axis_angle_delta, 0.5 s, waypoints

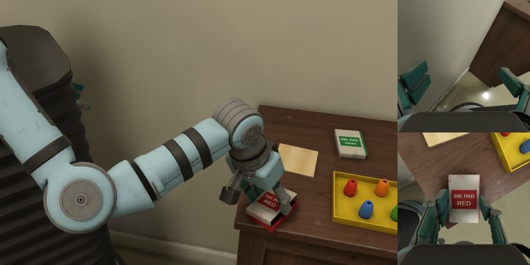R 444 -419 839, 39 -1 -92, 26 -96 12, 56. L 267 154 808, 82 -21 -54, -11 -97 21, 120. Camera 67 -778 1388, 41 67 -61, 85 -52 0

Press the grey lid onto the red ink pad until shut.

right position: 0.0 0.0 -0.5; rotation: -0.48 0.87 -0.04 2.0; gripper: 7.1
left position: 0.0 0.0 0.0
